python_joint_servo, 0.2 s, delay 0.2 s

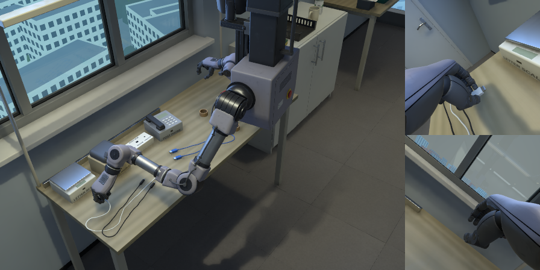R joints -2 16 135 6 -65 12, 499 -310 197, 50 0 -87, 87 0 50, 28, tips 15 25 124, 22 68 126, 5 68 125, -11 40 66, -27 38 60. L joints 11 33 91 -3 -90 75, 470 572 58, 5 0 -100, -22 -98 -1, 12, tips 15 -32 125, 22 -59 125, 5 -58 125, -12 -43 56, -28 -40 51. Torso joints 383. Base. Camera -564 1360 1339, 43 -66 -62, -86 -52 -4
right.servo_j([-0.032, 0.274, 2.348, 0.105, -1.140, 0.208])
right.gripper.move(0.028)
right.move_thumb(0.015, 0.025, 0.124)
right.move_index(0.022, 0.068, 0.126)
right.move_middle(0.005, 0.068, 0.125)
right.move_ring(-0.011, 0.040, 0.066)
right.move_little(-0.027, 0.038, 0.060)
left.servo_j([0.184, 0.576, 1.596, -0.049, -1.576, 1.314])
left.gripper.move(0.012)
left.move_thumb(0.015, -0.032, 0.125)
left.move_index(0.022, -0.059, 0.125)
left.move_middle(0.005, -0.058, 0.125)
left.move_ring(-0.012, -0.043, 0.056)
left.move_little(-0.028, -0.040, 0.051)
torso.move(0.383)
base.move(0.000, 0.000, 0.000)

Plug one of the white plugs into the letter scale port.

right.servo_j([-0.031, 0.272, 2.347, 0.105, -1.141, 0.207])
right.move_index(0.022, 0.069, 0.126)
right.move_little(-0.027, 0.037, 0.060)
left.servo_j([0.193, 0.566, 1.572, -0.082, -1.566, 1.332])
left.gripper.move(0.000)
left.move_thumb(0.017, -0.052, 0.118)
left.move_index(0.021, -0.050, 0.122)
left.move_middle(0.005, -0.049, 0.121)
left.move_ring(-0.012, -0.042, 0.056)
